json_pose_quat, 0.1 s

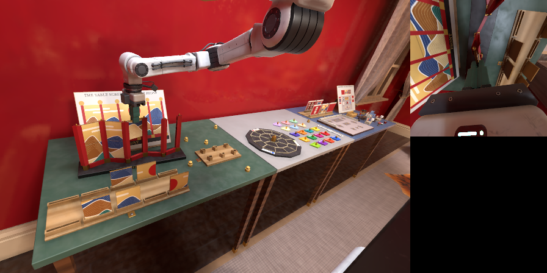R 744 289 215, 0 0 -100, -96 -28 0, 4. Base. Camera -22 456 570, 72 -51 -47, -52 -85 13
{"arm": {"position": [0.744, 0.289, 0.215], "rotation": [0.001, 0.799, -0.602, 0.001], "gripper": 0.004}, "base": [0.000, 0.000, 0.000]}

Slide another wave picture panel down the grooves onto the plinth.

{"arm": {"position": [0.744, 0.289, 0.178], "rotation": [-0.001, 0.799, -0.602, 0.001], "gripper": 0.000}}
